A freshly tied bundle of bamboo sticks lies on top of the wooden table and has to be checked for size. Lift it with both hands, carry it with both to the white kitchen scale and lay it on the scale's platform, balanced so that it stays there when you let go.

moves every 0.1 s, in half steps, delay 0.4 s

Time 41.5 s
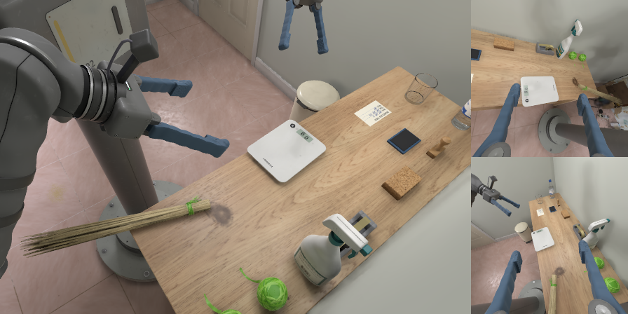C555 R493596338569561539546504411124e411616268 L556628431505568427410471467124e498625527

hold
R495502498502500501500 L497502492501496503500
R487508494503498503500 L491506476502492505500
R473516488506498507500 L481510454507484510500
R461526480506496511500 L472516432509478515500
R445536475509496515500 L459522416511472518500
R434548472510496518500 L446530401513466519500e553486465
R426558470511496518500 L436536394515464520500e565494448
R419564470509496519500 L431540391515462520500e573508426
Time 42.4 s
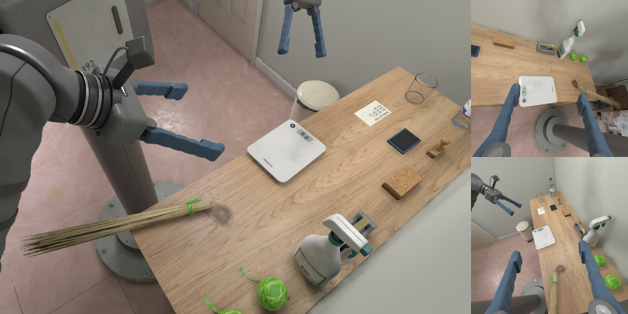C555 R490598337567562541547508412124e406618267 L554629424507570429414468460124e501624525

R417568471509496519500 L425544395515464520500e577524403
R416572473509496519500e379522524 L419546397514464517497e576536383
R415576474507496519500e378522532 L415546402515466516500e571540368
R414578476507496519495e381522540 L412546405515468516492e567534357
R414582476505496518500e385522549 L410548408516468514500e567510357
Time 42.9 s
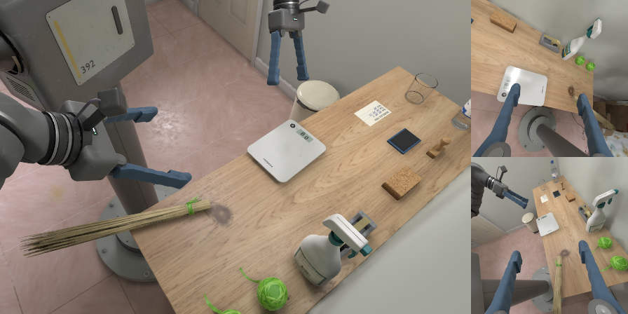C555 R474610330557567547547520414124e384623268 L541637402513579440433462436124e515624514

R413584478505498518490 L406550411515470511485e566486356
R412588480503498517500 L405552415516470509500e563464353
R412588482503498517484 L401554418516470509492e563438348
R412590482502498519500 L401556422514470508500e556416339
R411592483502498519494 L402558425515470507491e541408328
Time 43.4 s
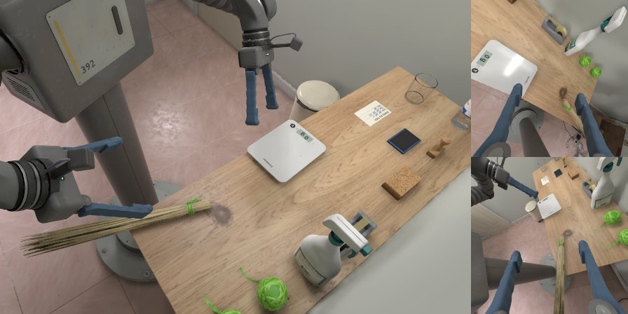C555 R456627324548571552546530417124e359629277 L523647382518586453455464418109e530628485

R410594485501500518500 L401560428515470507500e519418319
R412596486501500518494 L399560432515470505491e493438314
R412596486500500520500 L397562436514470504500e469458317
R413598489500500520495 L397562437513470501493e450474321
R412600491497502521500 L396564439513468500500e432476326
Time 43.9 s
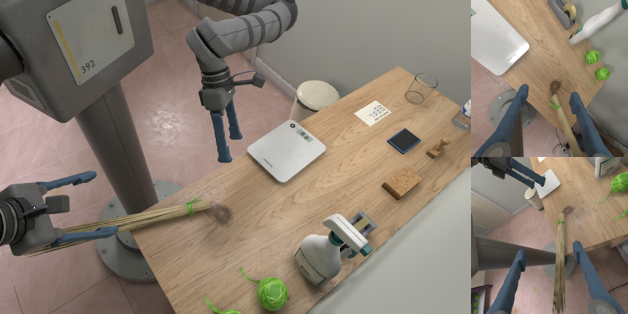C555 R438646320538575554543537418102e339634293 L503659364522591466477471407092e541613450

R412602495495502520500 L395564441512468497500e414474331
R416602497494504522500 L396566448511466494500e401470341
R420600501494506522500 L402564455510464492500e389470353
R434588505493506521500 L416558466508464488500e392476376
R450572508492508518500 L437548480506466487497e405482406
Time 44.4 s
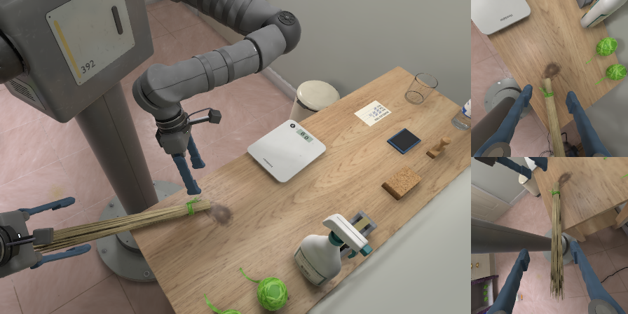C555 R420667318529579554537543417091e323631308 L481672350528594482499481402076e531605411

R470550508492506514500 L459536492501474487500e430490437
R483532508492506512500 L477524498500480491500
R490518507 L488514501
L495506502499494497500
R499502502
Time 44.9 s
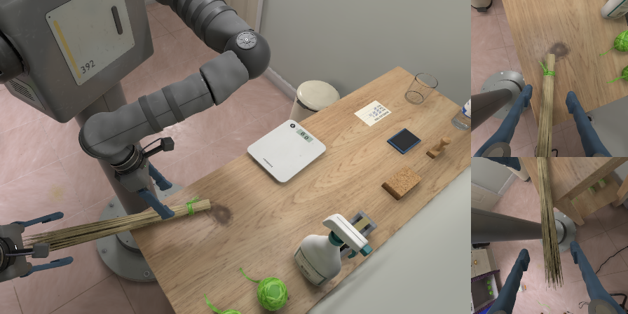C555 R407684319520585549527543414091e316628317 L465684343539592495522486404072e510601385

hold
hold
hold
hold
R503514508500500500496 L507516499502500501496
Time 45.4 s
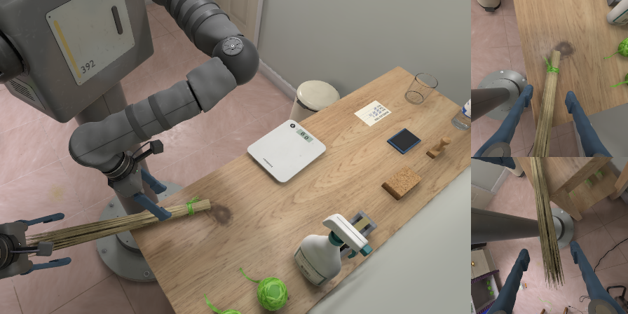C555 R405687319518587547525542413091e315628318 L464686343542591497527485405073e507601382

R508528517500500500473 L517530497502500501476
R513544526 L526546496
R514550528500500500474 L528552495500500500472
R513548526 L526550496
R510540522 L523542497
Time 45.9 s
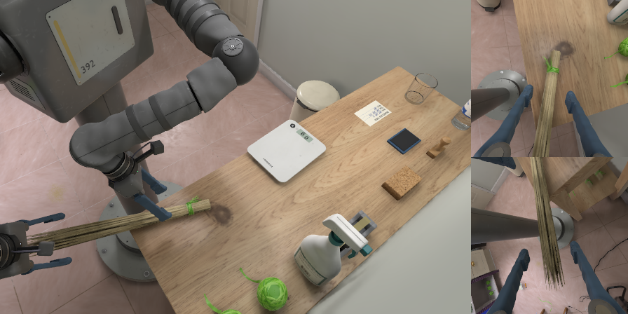C555 R406689320518587547525542413086e316629318 L465688343542591498527485405073e507602383

R507526514 L514530498
R504516511 L509518500
hold
hold
L500502500
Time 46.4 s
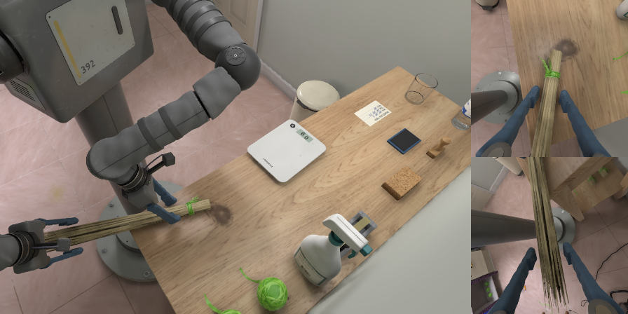C555 R408698325518586547525542413060e317633320 L470697343542591498527486405045e509608386

R500500500500500500460 L500502500500500500460
R500500500500500500460 L500500500500500500460
R500500500500500500460 L500500500500500500460
hold
L500500500500500500465
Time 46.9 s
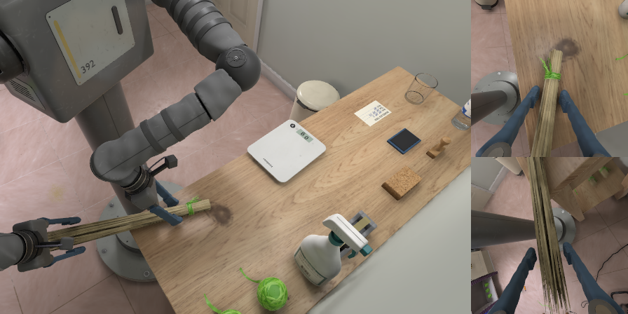C555 R408699326518587547525542413060e318633320 L470698343542591498527485405045e509609386

R500500500500500500460
R500500500500500500490
R500500500500500500490
R500500500500500500490
hold
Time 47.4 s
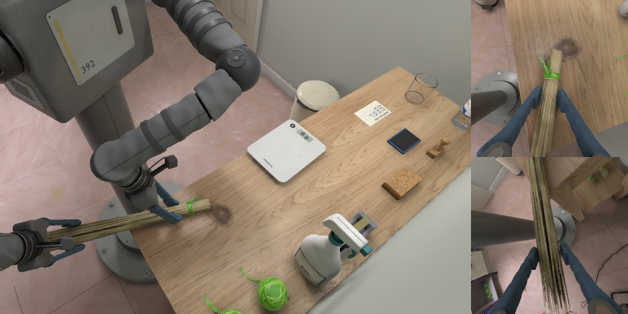C555 R408699326518587547525542413046e318633320 L470698343542591498527485405034e509609386

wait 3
R500488500 L499488502
R502474501e499498497 L501474503
R507456503e502496492 L506456505
R513444506e505496485 L512444508
R516444507 L516444509
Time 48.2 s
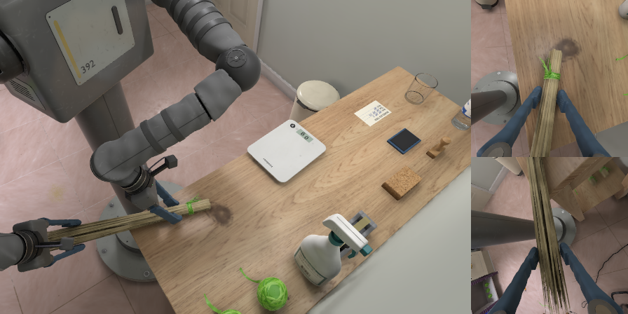C555 R408699326518586547525542413046e318633320 L470698343542591498527485405034e509609386

R516454507 L516452509
R511472505 L510472507
R505486502 L505486502
hold
hold
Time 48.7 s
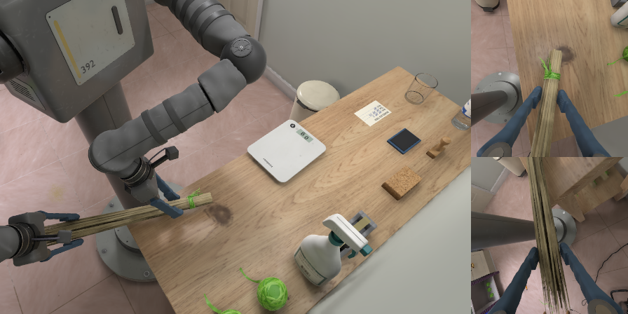C555 R410689327518587547525542413046e318632317 L472689344542591498528485405034e512601387

hold
R518498499 L520498500
R539496502 L539496500e523480517
R564494505 L565494503500502500500e538466528
R584492510 L583492507e549464542
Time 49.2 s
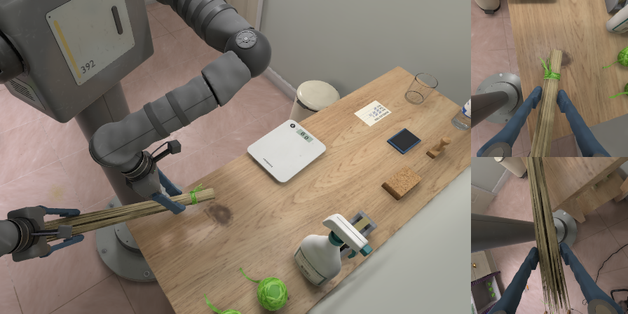C555 R411687328518587547524542413046e319632316 L473686344541591498528485405034e513600388

R603490521501500498500 L603490516500504500500e562468561
R618488530501502498500e618570435 L620490526e570472578
R626488542e634576447 L628490537
R629488550500502496500e643578462 L629492546501504498500
R627490560500502496500 L628492552503506499500
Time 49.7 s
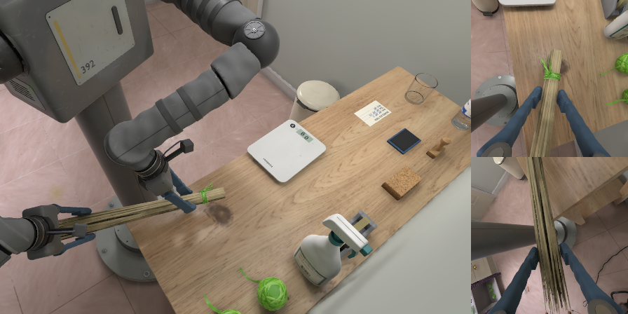C555 R422686329517587547524542413046e331639306 L484685345541591497527485405034e521595395

R626490566500502496500e648552471 L626494557
R622490571500502496500e647532466 L623494563503506497500
R618490574500502496500e646514464 L619496567
R616492579500502496500e646504470 L617496571503506497500
R615494581500502496500e645500481 L616498573
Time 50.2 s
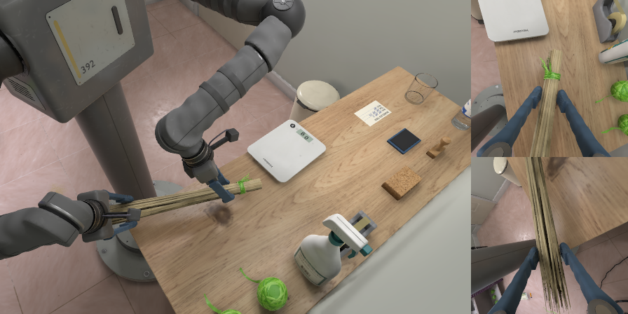C555 R448684339518587546521542412046e361654297 L510683354541591496525484404034e536590416

R613496585500502496500e644500493 L614500574503506497500
R610498586500502496500e642492501 L613502576503506497500
R610500587500502496500e641484505 L610504577503506497500
R610504587500502496500e637480514 L610506577503506497500
R607508588500502496500e632476523 L609512578503506497500
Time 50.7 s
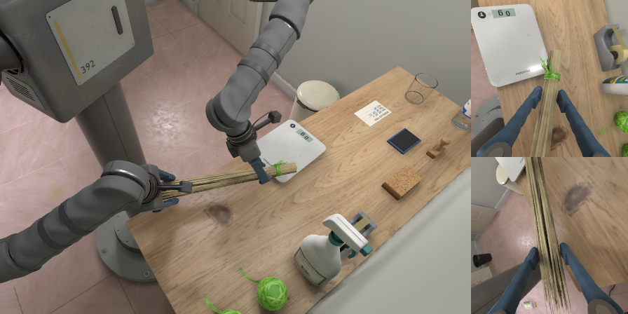C555 R473683356519587546519543411046e393656292 L535682369541591494522484404034e544586442

R604510589500504496500e627472530 L607514578503506497500
R598514584e614478539 L600518574503506497500e491516586
R590518578499502497500e600478541 L592522568e491518573
R578524566499502497500e579488545 L577528557503504497500e491520553
R565528556e559494544 L565532545502504496500e493516534
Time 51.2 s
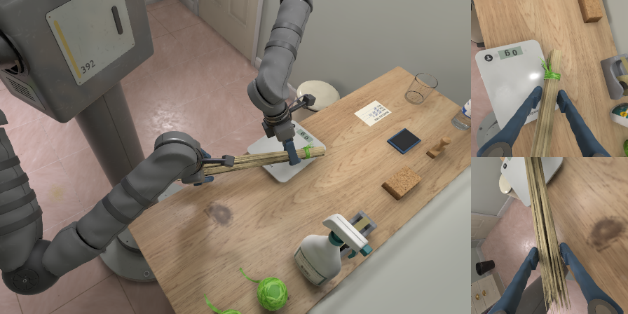C555 R495685374521587545516543411046e422652296 L558684385540591493519484403034e544586465

R547532541e540496532 L549534533503504497500
R531532528e527494517 L533534524
R519526517e515494507 L518528513
R507518508e505498502 L508520506
R502508505e502500501 L503512503
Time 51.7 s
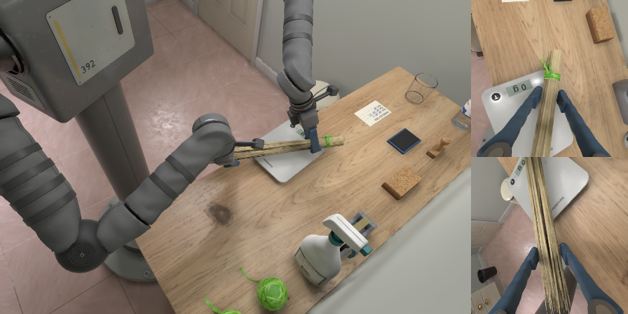C555 R512690389522587545513543411046e438650305 L575689398540591492516484403034e542590477

R501502503497498497500
hold
hold
hold
R500500500497498497514 L500502500503500499514
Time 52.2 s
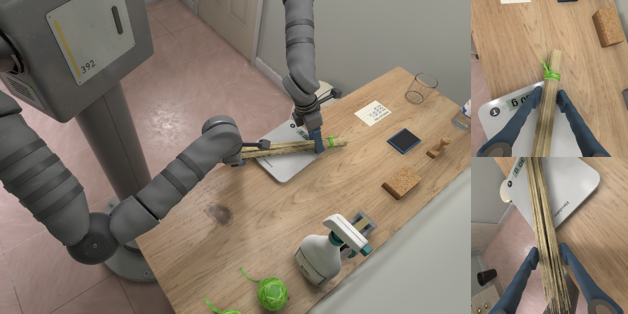C555 R515694392522586545513543411046e440649306 L578694401541591492515484402034e542592477

hold
hold
hold
R500502500
hold
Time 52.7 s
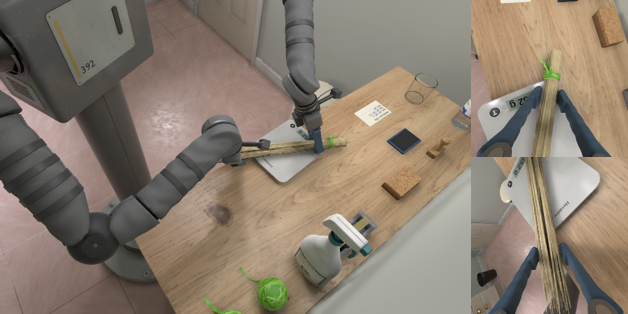C555 R515694392523586545513543411046e440649306 L578694401541591491516484403034e542592478

R499498497500500500500 L499498502
R498490495 L497492503
R492478488500500500512 L489478504500500500512
R487462481 L480460504
R478446470500500500532 L466442507500500500532
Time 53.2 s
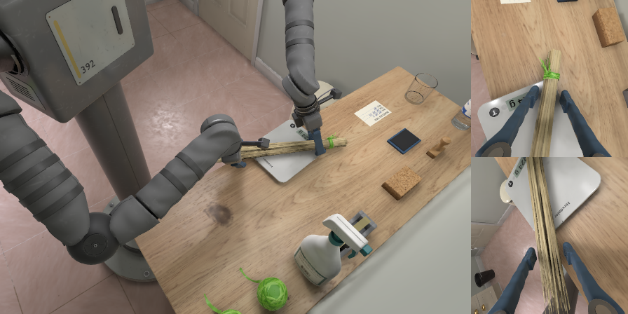C555 R515694392524587544514542410060e440649306 L578694401541591492515485402048e542592477

R467428461 L453424511
R455420453 L442416517
R445418451 L434414520e487450538
R443426452 L432422524
R444438459 L435434523
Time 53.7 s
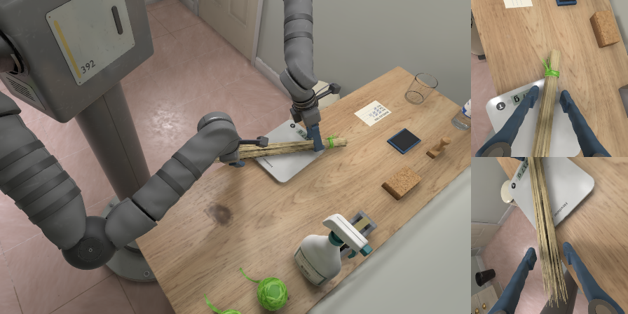C555 R513687388524586544514542410067e438646300 L575687402541591492515485402061e541587481

R451452467 L444450521
R461466475 L455464517
R473478481 L469476510
R485488489
L495496502
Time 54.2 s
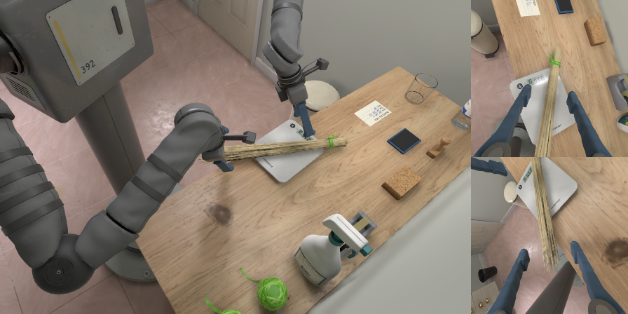C555 R502672378524586544514542410092e432639289 L561670406541591492515485402080e538579489

hold
hold
hold
L500500500
hold
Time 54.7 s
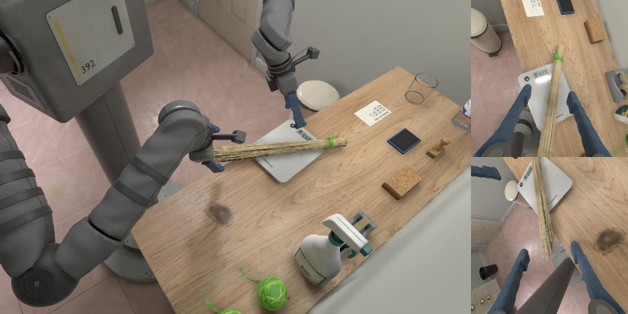C555 R497668375524586544514542410092e430637286 L556666407541591493515485402080e538578490

hold
hold
hold
hold
hold
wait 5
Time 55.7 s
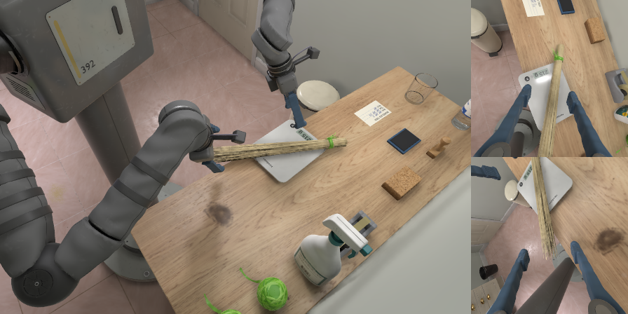C555 R497668375523587544514542410092e430637286 L556666407541591493515485402080e538578490

hold
hold
hold
hold
hold
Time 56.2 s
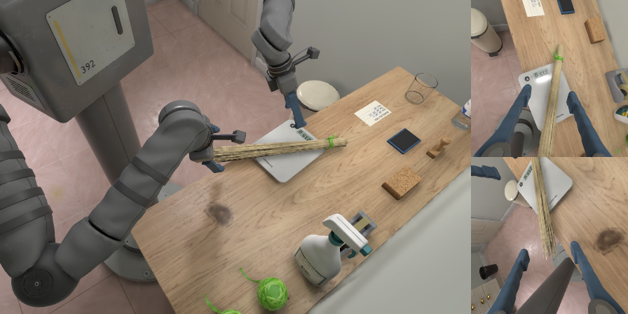C555 R497668375523587544514542410092e430637286 L556666407541591493515485402080e538578490

done
